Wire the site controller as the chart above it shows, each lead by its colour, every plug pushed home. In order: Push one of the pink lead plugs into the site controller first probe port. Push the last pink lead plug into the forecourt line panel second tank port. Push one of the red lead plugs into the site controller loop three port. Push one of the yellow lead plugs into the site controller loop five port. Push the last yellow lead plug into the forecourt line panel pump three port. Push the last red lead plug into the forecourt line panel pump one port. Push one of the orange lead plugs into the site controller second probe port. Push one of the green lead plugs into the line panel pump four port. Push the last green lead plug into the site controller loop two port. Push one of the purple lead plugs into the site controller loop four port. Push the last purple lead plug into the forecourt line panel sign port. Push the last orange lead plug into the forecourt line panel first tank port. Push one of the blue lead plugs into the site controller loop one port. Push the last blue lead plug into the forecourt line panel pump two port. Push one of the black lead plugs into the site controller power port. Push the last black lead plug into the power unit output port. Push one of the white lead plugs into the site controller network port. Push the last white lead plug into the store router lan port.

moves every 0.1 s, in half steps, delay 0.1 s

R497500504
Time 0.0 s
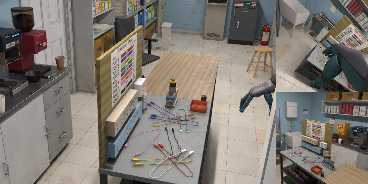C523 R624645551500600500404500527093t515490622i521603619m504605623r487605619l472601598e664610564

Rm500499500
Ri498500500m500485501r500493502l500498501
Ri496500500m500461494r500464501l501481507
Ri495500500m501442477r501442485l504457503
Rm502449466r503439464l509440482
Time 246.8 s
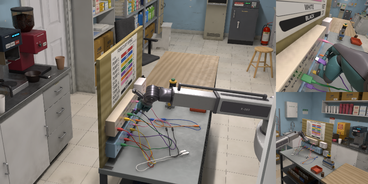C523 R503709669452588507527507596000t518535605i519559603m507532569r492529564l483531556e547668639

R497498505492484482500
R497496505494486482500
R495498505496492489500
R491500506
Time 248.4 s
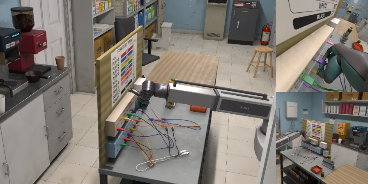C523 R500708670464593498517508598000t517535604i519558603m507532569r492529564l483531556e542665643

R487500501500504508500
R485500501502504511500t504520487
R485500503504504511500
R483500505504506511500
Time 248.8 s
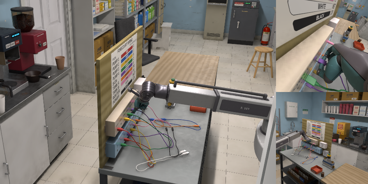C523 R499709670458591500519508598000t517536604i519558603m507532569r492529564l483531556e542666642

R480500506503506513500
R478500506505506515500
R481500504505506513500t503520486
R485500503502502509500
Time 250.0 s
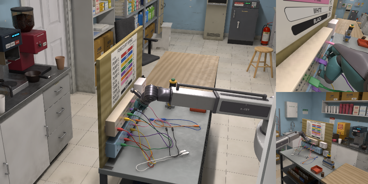C523 R496708670447585504519507598000t515534605i519561604m507532569r493529564l482531556e546669641

R500502502t500497499i500502500
Rt501493500i499506501m500500504r499500503l500500502
Rt502492500i499508502m500501507l501499506
Rt502495500i499505501m500503510r499501509l500500510
Rt501499500m500502509r499501506l500501510
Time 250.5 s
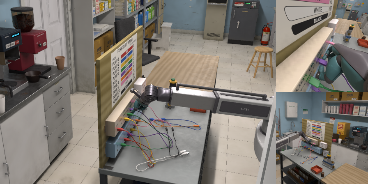C523 R496708670447585504519507598008t516527604i518568605m507533574r492529567l483530560e546669641

Rt502500500m499503508r500501504
Rm500501506r500501503l500501505
Rm500501506r500501503
Rm500502506r499501503
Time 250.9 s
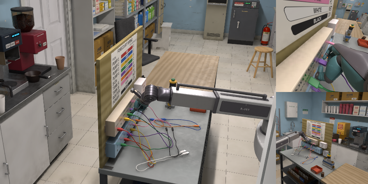C523 R497708670447585504519507598009t518528604i518569605m507535583r492531576l482531569e546669641

Rt501499499l500501502
Rm499503506r500500501
R500500502t500498500m499503506
R513484499m499503506
R528468494500498500500
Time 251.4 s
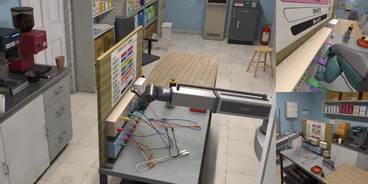C523 R498707670447585504519507598012t518527604i518569605m506537589r492531578l481532570e547667641

R536464493500486498500m500500499
R536472495500474498500t500501500m500499498
R529484498500468498500m501499497
R521492498500466498500
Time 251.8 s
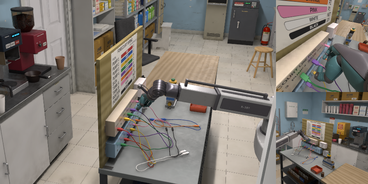C523 R506701668448585496502506600011t518527604i518569605m506537588r492531578l482532570e559663642

R516498501498464498500m500499499
R514500501499464496500t499500500
R512500501501466496500
R512500502500466498500
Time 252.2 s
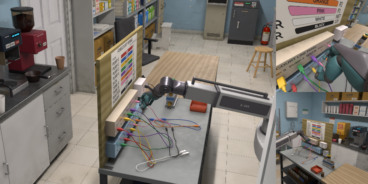C523 R509700667453587483476506597010t517527604i518568605m506536587r492531578l482532570e567662648

R510500502500464498500
R510498502500466498500
R508498502500466498500
R508500502500466498500
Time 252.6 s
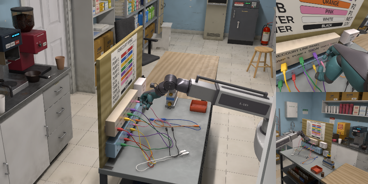C523 R512700666461588472451506587010t517527604i518568605m506536587r492531578l482532570e572662656

R508500502500466498500
R508500502500466498500
R506500501500466498500
R504500503500468498500
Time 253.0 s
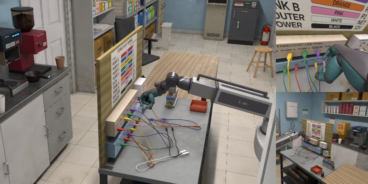C523 R514700666471588463430507571010t517527604i518568605m506536587r492531578l482532570e574661663

R502500502500480498500
R502500502
hold
hold
